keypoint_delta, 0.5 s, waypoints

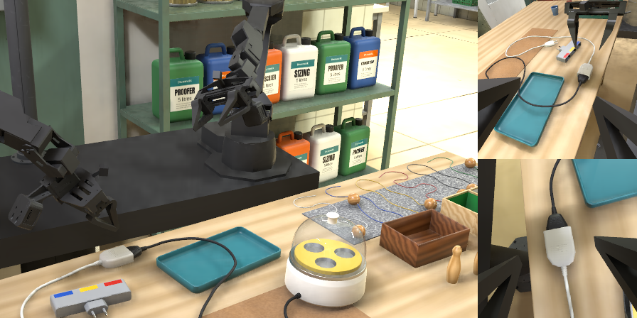R -222 552 1048, 41 85 32, 65 -2 -76, 66. L -42 432 1238, -35 47 -81, -75 38 54, 66. Camera 1466, 1 38 93, 100 -3 0

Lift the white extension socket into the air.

R519523508493504496492506495 L481512499502496494497484496
